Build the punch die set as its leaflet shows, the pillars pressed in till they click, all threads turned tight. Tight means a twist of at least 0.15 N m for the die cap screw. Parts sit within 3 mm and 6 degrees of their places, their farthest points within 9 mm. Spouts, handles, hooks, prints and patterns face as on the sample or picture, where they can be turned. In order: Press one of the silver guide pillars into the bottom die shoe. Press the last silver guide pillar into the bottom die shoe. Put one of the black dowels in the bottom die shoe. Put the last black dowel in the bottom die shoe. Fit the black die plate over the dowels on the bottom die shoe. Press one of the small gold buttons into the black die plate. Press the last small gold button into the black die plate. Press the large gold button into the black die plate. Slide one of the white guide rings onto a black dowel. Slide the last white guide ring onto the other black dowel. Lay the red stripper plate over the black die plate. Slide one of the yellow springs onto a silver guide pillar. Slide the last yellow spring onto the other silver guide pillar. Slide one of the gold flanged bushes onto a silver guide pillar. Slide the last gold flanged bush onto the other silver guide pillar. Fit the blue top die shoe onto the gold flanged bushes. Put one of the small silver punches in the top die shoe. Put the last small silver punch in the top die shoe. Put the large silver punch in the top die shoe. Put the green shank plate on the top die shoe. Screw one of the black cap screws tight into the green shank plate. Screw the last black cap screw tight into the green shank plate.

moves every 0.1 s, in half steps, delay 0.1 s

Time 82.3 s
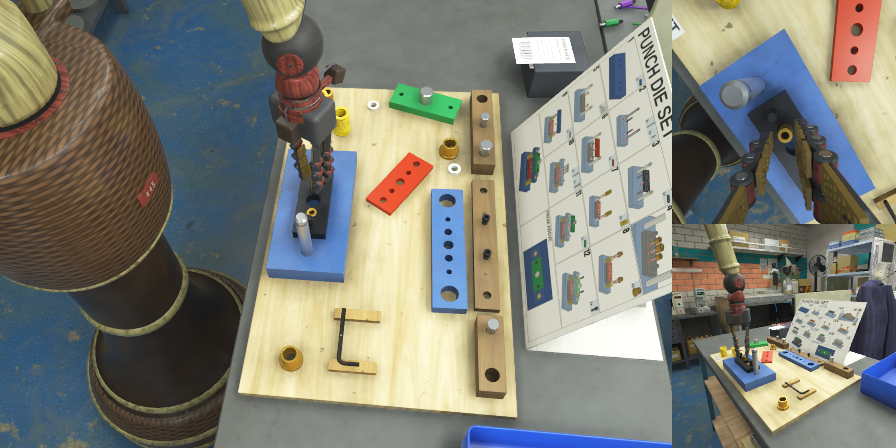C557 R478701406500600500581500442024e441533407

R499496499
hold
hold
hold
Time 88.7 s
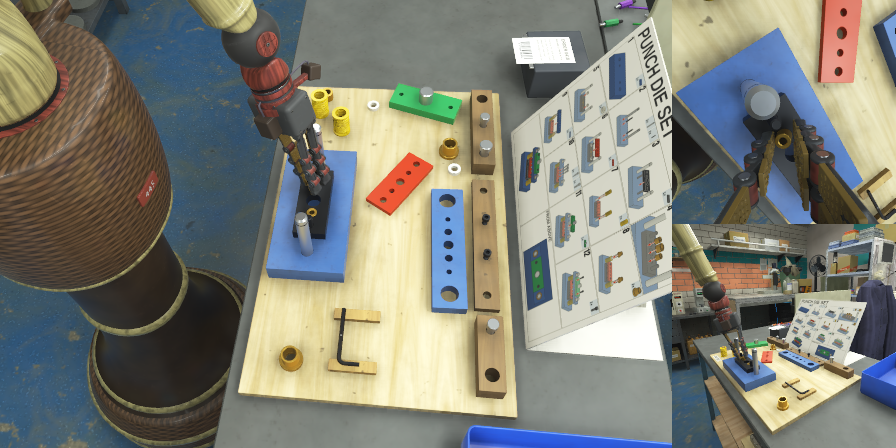C557 R476705407521597485578474443017e410547413

hold
hold
hold
hold
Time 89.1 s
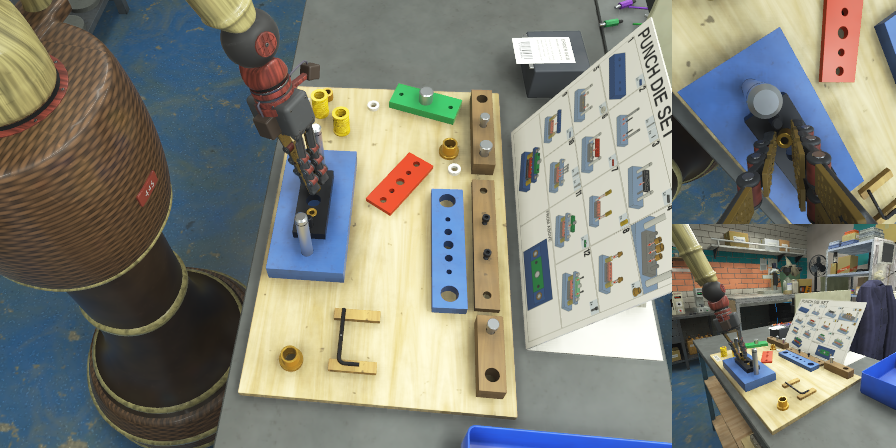C557 R476705407521597485578474443016e410547413

hold
hold
hold
R499492496501500504500
R499490496507500510500
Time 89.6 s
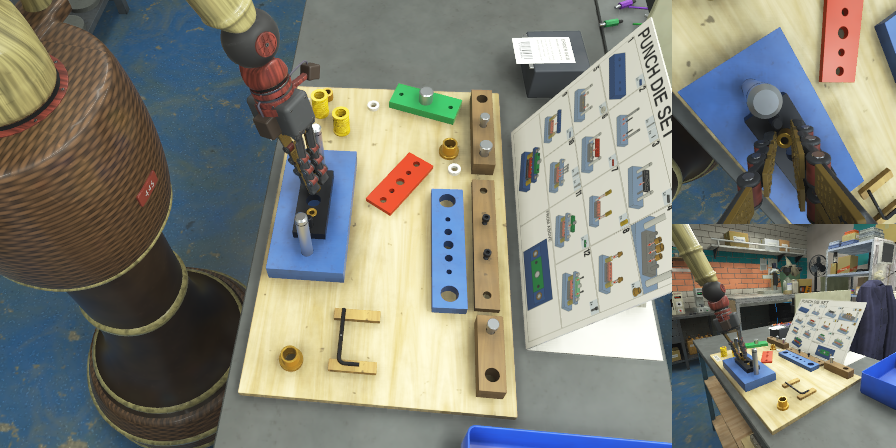C557 R476705407521597485578474443015e412546413

R500488494509500513500
R503488494509500513500
R503486494509500516500
R503484494509500516500
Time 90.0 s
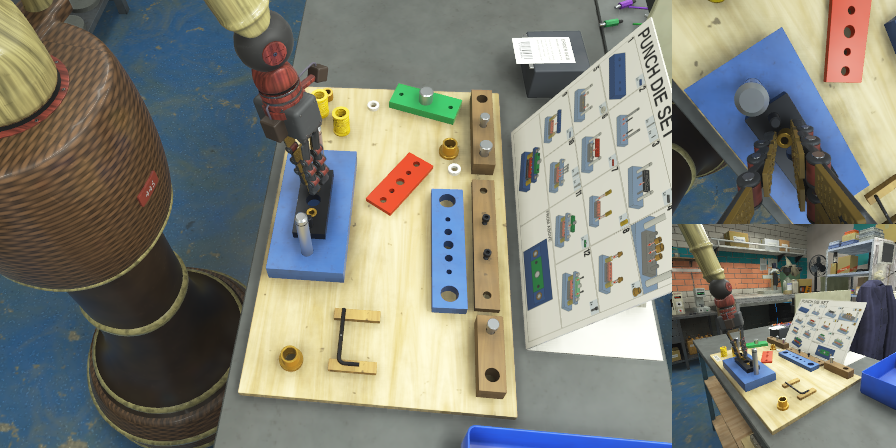C557 R477704407511599492580486442015e426539410

R500484494508500512500
R502482496507500510500
R500482497505500506500
R500484497504500504500
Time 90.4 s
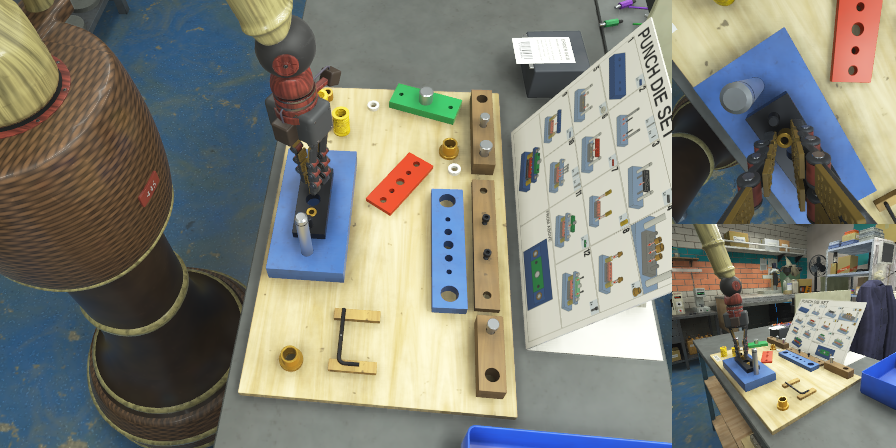C557 R477703406502600499581498442015e431538408

hold
hold
hold
R500490500501500501500
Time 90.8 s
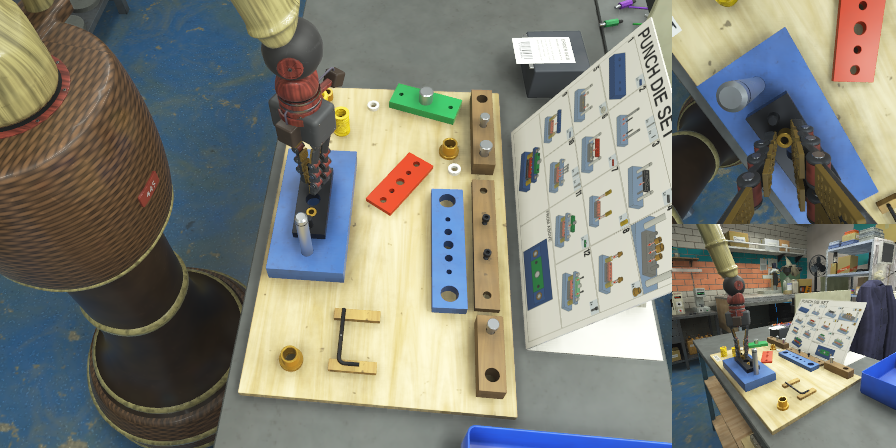C557 R477703406501600500581499442015e432538407

R500494500504500504500
R500500500505500506500
R500506500505500506500
R499510499504500504500
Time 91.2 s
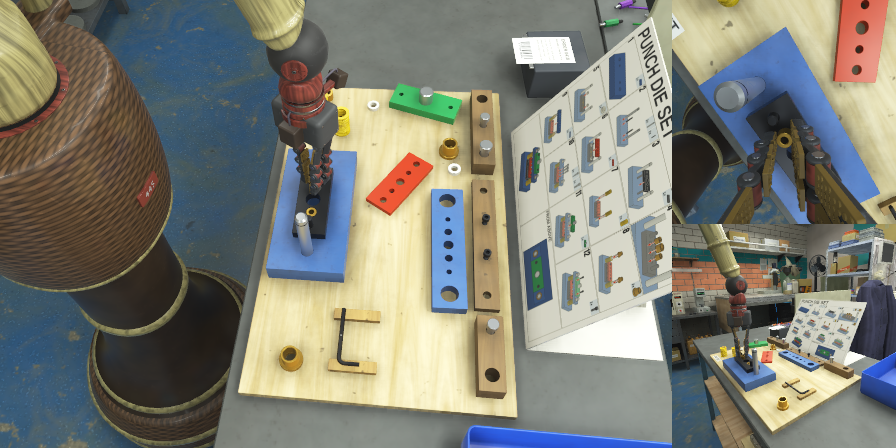C557 R478703406497600502581504442015e434540406

R496510498504500504500
R496508498506500503500
R493512498
R493512498501500501500
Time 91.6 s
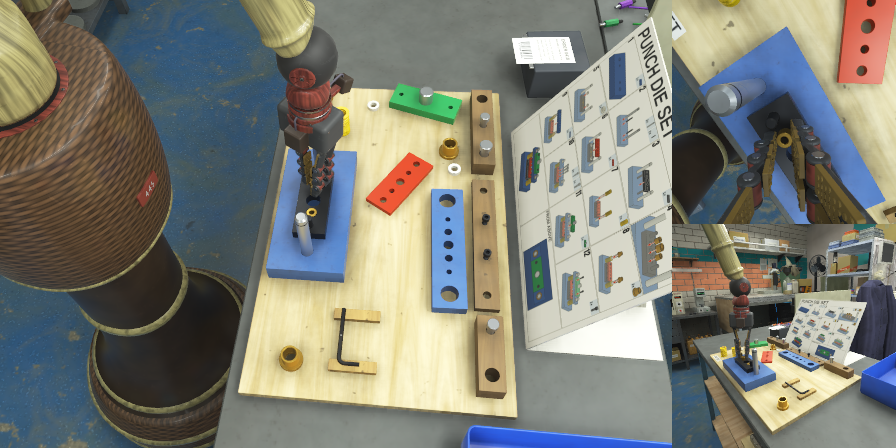C557 R478705406494600505581508442015e436541405

hold
hold
R496506498
R499500499500500500510
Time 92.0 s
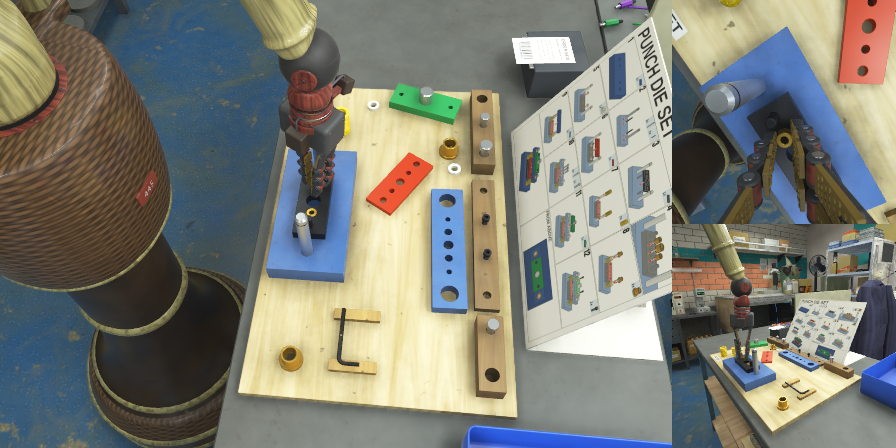C557 R478705406493600505581508442015e436542405

R499500499500500500509
hold
hold
hold
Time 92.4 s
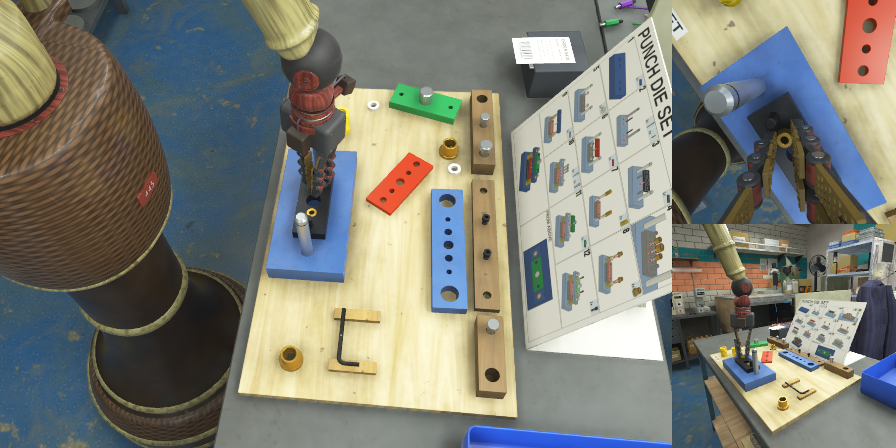C557 R478705406493600505581509442018e436542405

hold
R492494500500500497500
R493484498495500491500
R493476498489500485500
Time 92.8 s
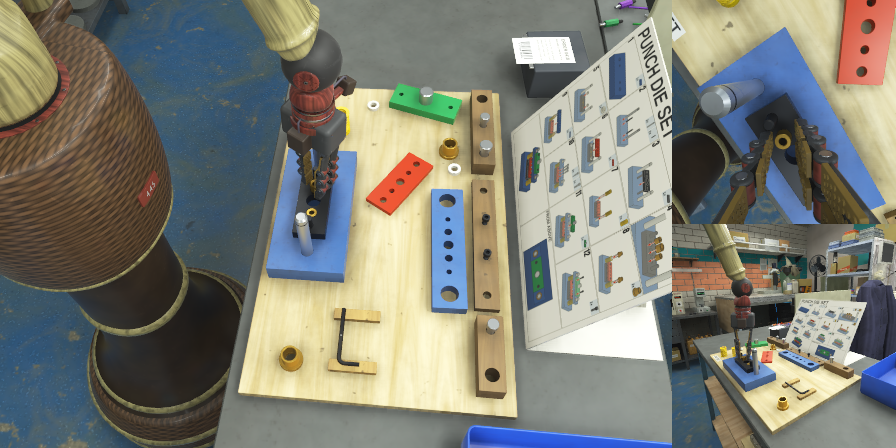C557 R478705406494600504581507442024e435540406

R493482498
R496492498
R500498497500500500500
R500498497500500500488
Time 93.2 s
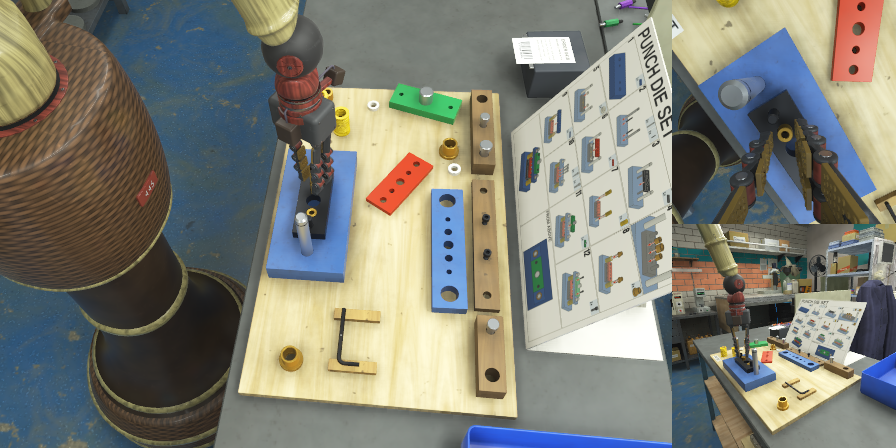C557 R478702406500600500581500442024e432538407

hold
hold
hold
R497496500
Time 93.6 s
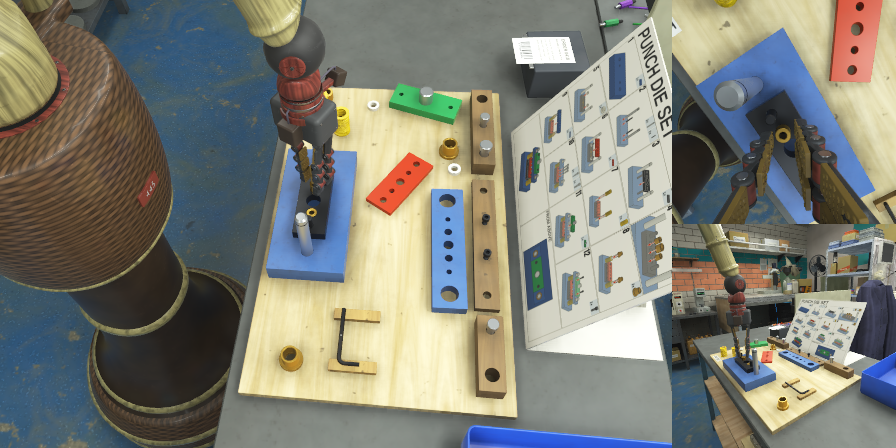C557 R478702405500600500581500442017e432538407

hold
R499498499
R499504499
R497510500
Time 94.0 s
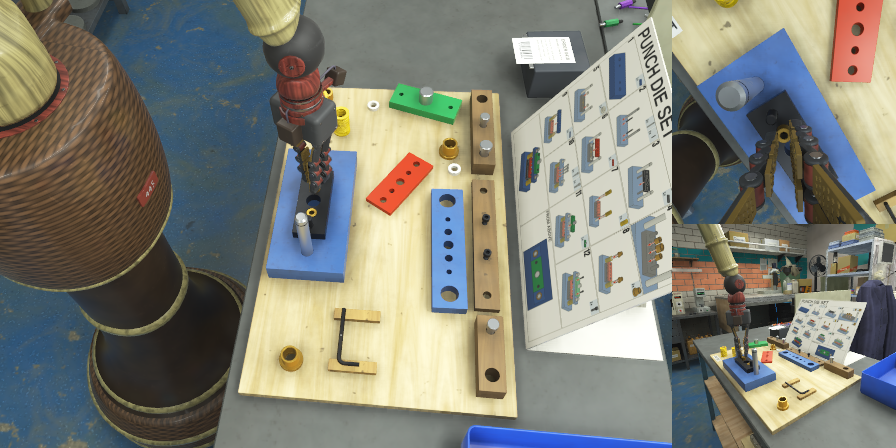C557 R478702406500600500581500442012e432538407

R494514500
R496516498
R493522498
R493530498
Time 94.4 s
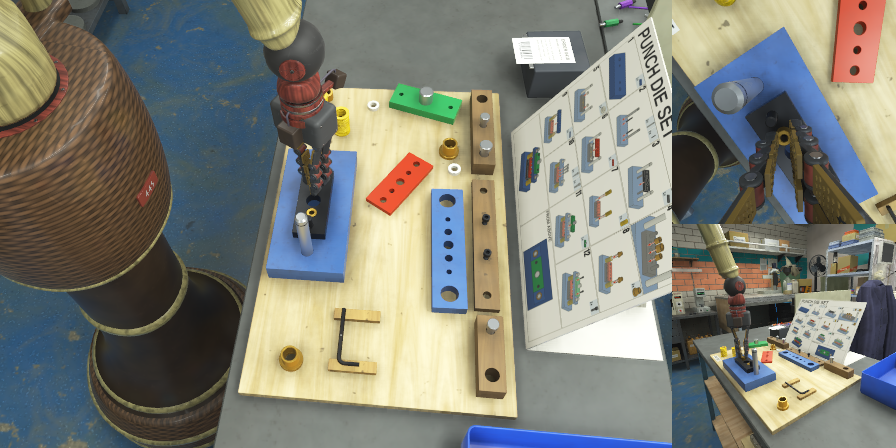C557 R478704406500600500581500442012e433540407

R493536498
R490542498
R489546499
R486548499
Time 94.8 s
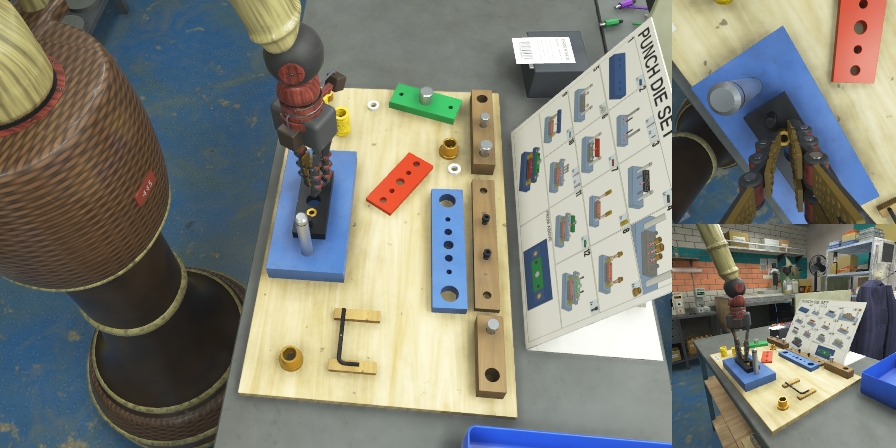C557 R478706406501600500581499442012e435542407

R486542499500500500497
hold
R486534499500500500496
R486534499500500503509
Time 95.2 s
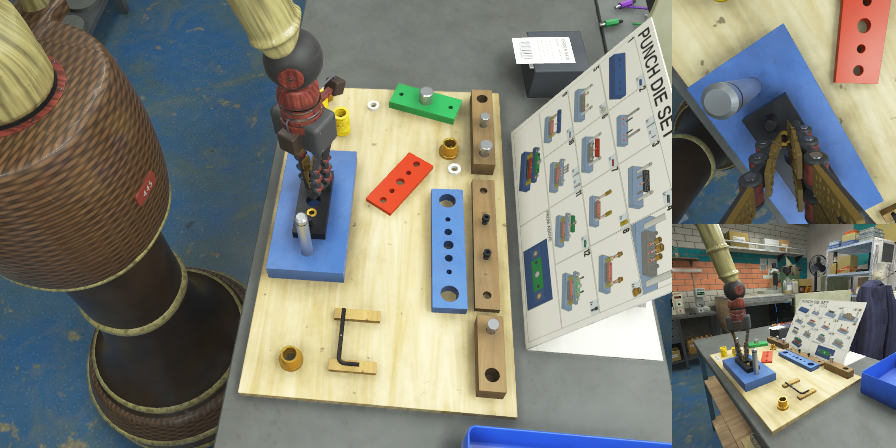C557 R478707406502600500581499442012e435542407

R486534499500500503490
R486534499500500503505
hold
hold
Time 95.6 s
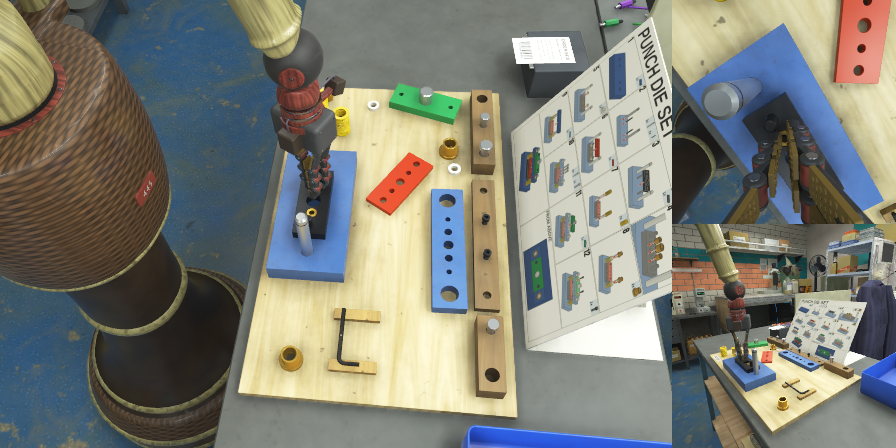C557 R478707406501600500581499442008e435542407

R493514498
R497494497
R499464499500500500497
R496430501
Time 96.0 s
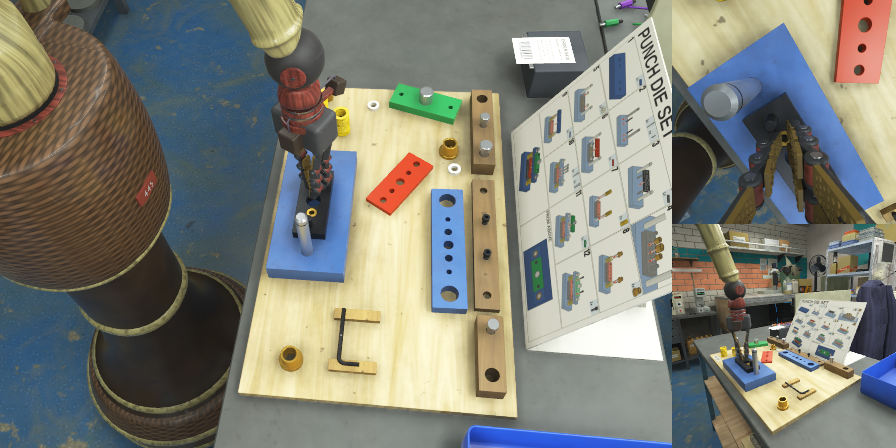C557 R478707406500600500581500442013e434540407

R492398512501498499500
R493386528500496500528
R497398557501492501500
R503424584500488503500
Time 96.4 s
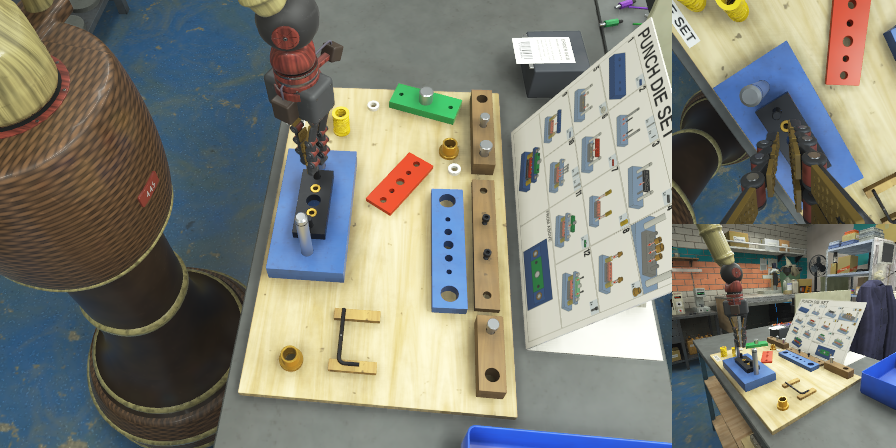C557 R478686410502600500582498443010e420525411

R508458607500484503500
R508488622501482501500
R504520623501482501500
R503540619501482501500
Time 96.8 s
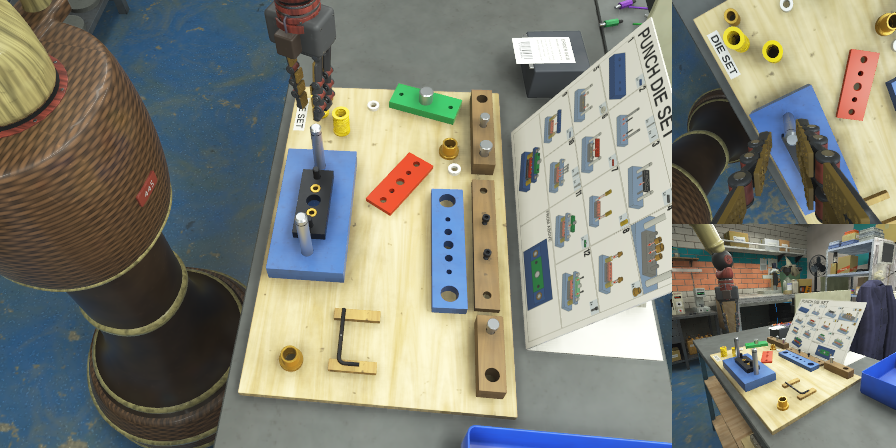C557 R480679433501600499588499453036e420525422

R502550618503482500500
R503552616503482500500
R502554615503482500500
R502558609503484500500
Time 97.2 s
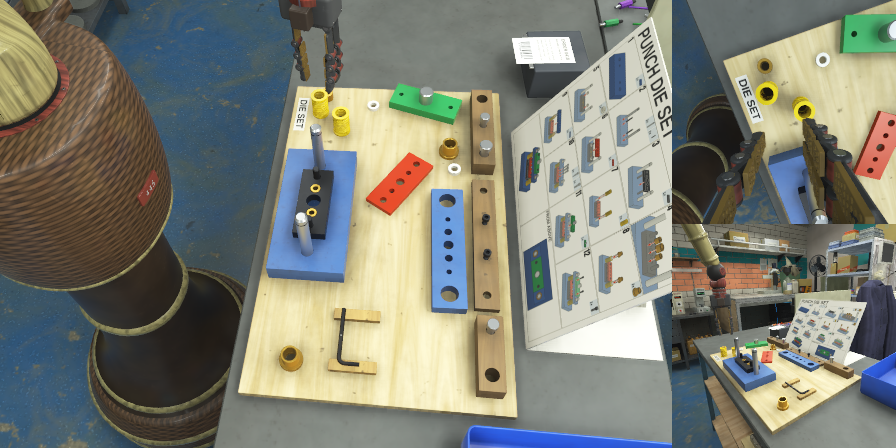C557 R481690458500600498594499465041e428534437

R502574582503488500500
R501588548
R498576518504498499500
R498552504
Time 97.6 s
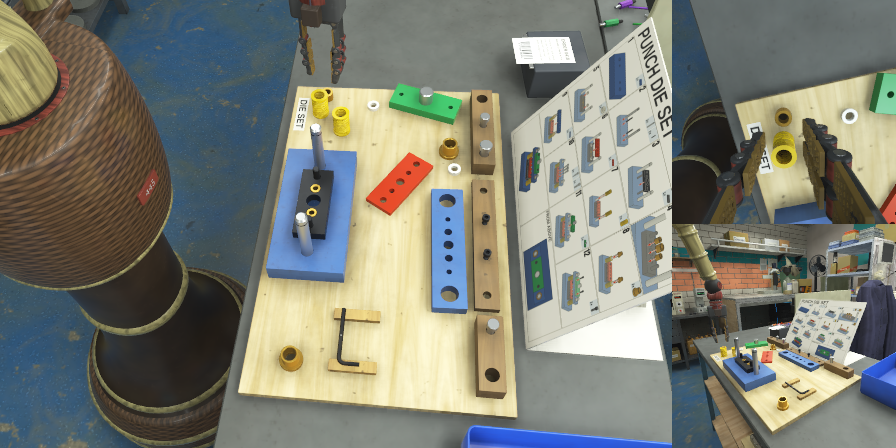C557 R482707473499600499596500472041e435548447

R497524497
hold
Re514504512
hold
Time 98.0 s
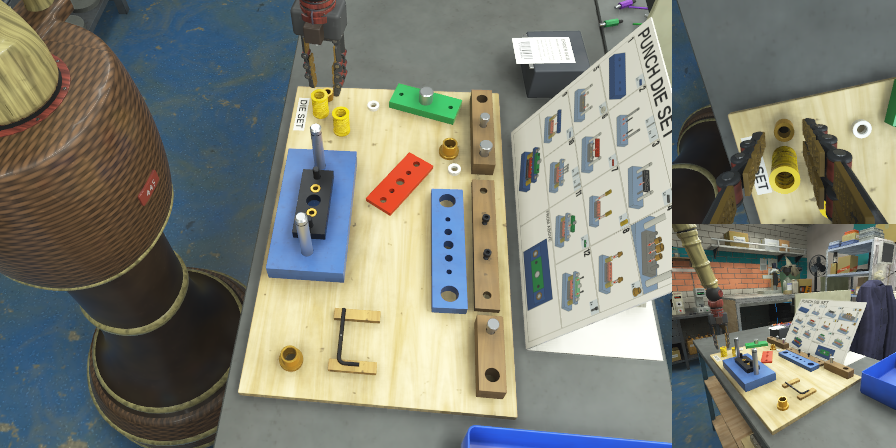C557 R482711473500600500596500472041e437550448

hold
hold
hold
R499512499
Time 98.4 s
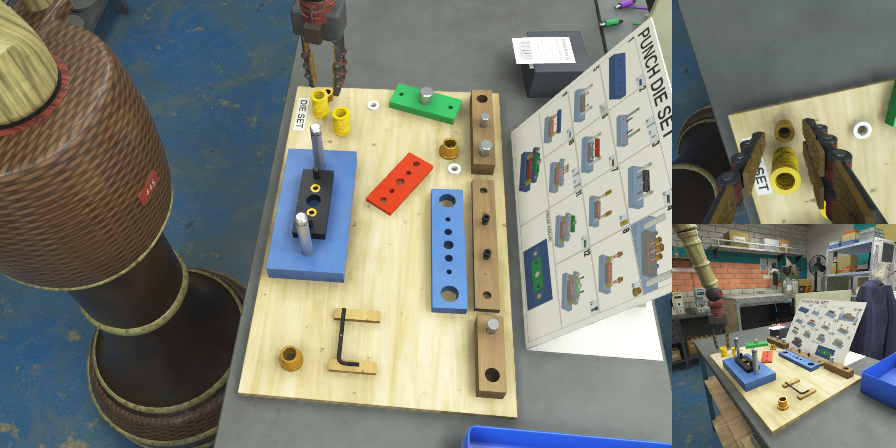C557 R482712473500600500596500472041e437550448

R500526500500500500472
R497526500
R499514501
hold
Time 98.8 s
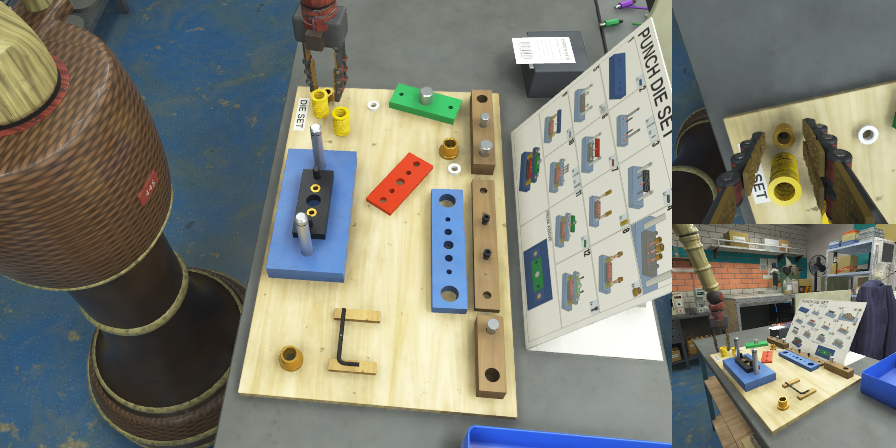C557 R482717473500600500596500472041e439554449

hold
hold
hold
hold
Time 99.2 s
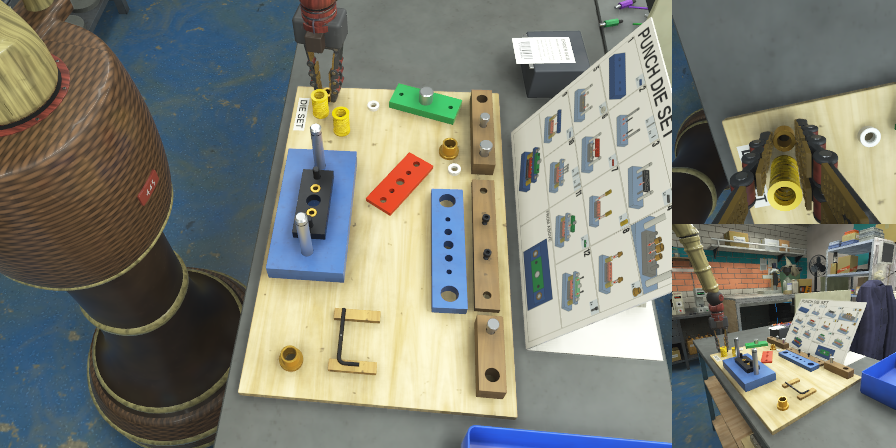C557 R482717473500600500596500472024e439554449

hold
R497482497
R497460497
R497430494
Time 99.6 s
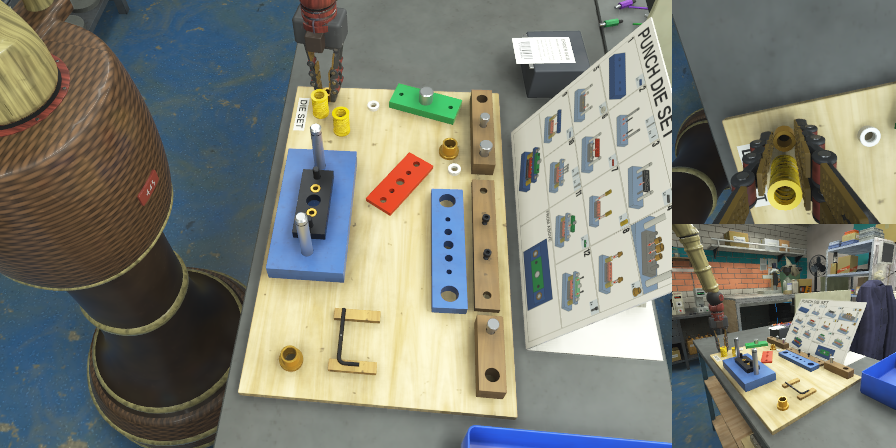C557 R482715473500600500596500472023e438551448

R496408484
R495408453
R491418419
R491432395
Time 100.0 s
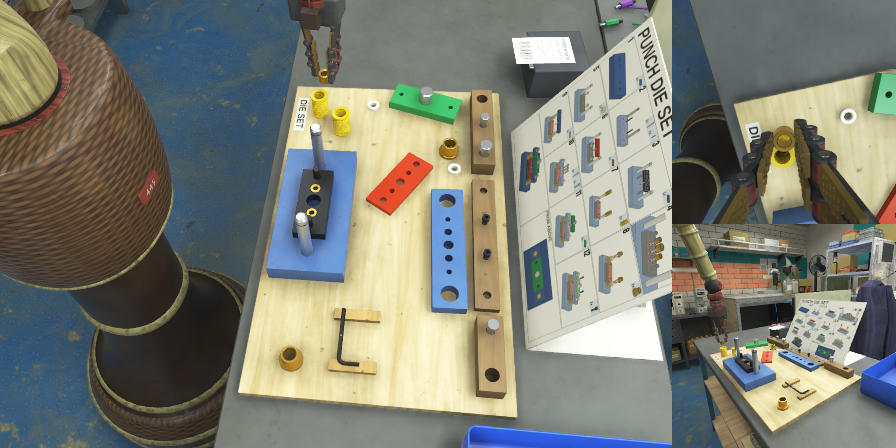C557 R481698467501600500596499473023e430537439

R493440388
R491446386
R491446386
R490450385
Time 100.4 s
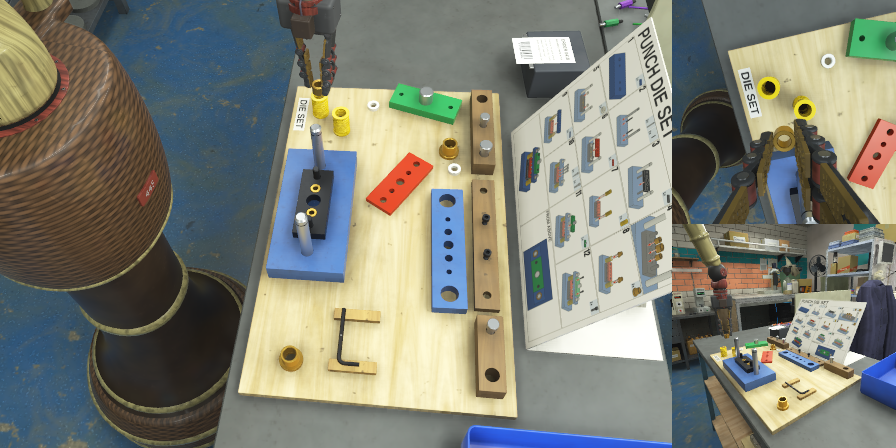C557 R480686444500600501596500472023e424526425

R488458383
R489480381
R491506381
R492544393497500500500
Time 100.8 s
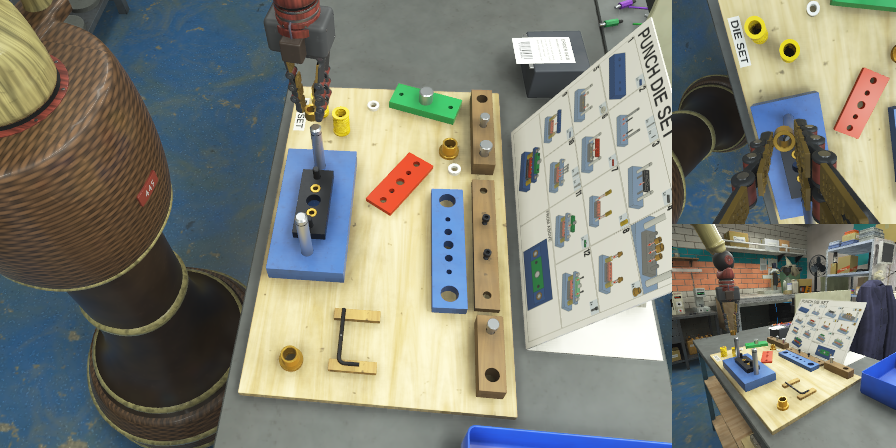C557 R478679419500600501596500472023e420523412

R493574409
R495582429
R495572447
R494552470
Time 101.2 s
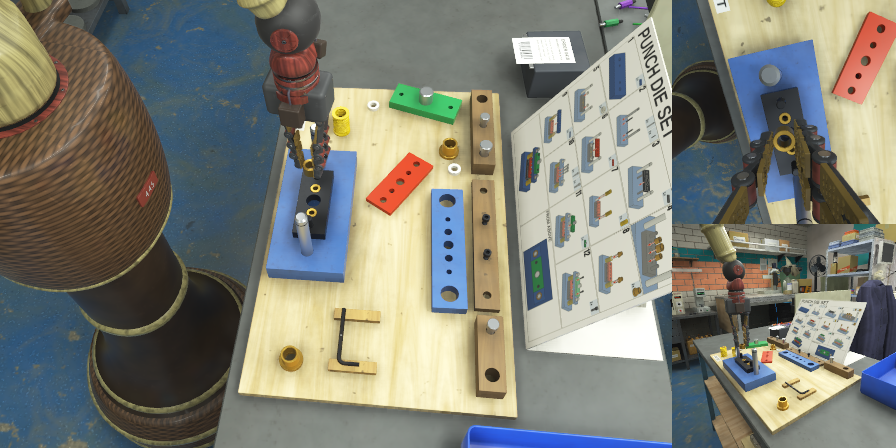C557 R477694402500600501596501472023e430532404

R495534486
R496516496
hold
hold
